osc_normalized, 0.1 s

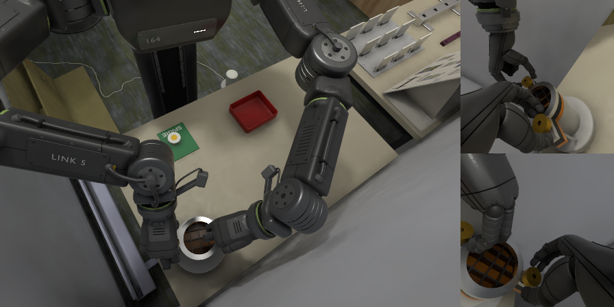R 570 -162 169, 0 0 -100, 95 -30 0, 31, tips 13 18 104, 20 61 106, 6 61 105, -9 34 55, -18 33 49. L 586 -53 169, -1 -1 -100, 11 99 -1, 31, tips 12 -18 105, 20 -61 105, 5 -61 105, -8 -34 55, -18 -33 50. Base. Camera 640 -125 722, -35 24 -90, 38 92 10

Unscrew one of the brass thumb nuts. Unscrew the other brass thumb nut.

[0.000, 0.000, 0.000, 0.000, 0.000, 0.000, 0.24, 0.000, 0.000, 0.000, 0.000, 0.000, 0.000, 0.000, 0.000, 0.000, 0.000, 0.000, 0.000, 0.000, 0.000, 0.000, 0.000, 0.000, 0.000, 0.000, 0.000, 0.000, 0.24, 0.000, 0.000, 0.000, 0.000, 0.000, 0.000, 0.000, 0.000, 0.000, 0.000, 0.000, 0.000, 0.000, 0.000, 0.000, 0.000, 0.000, 0.000]
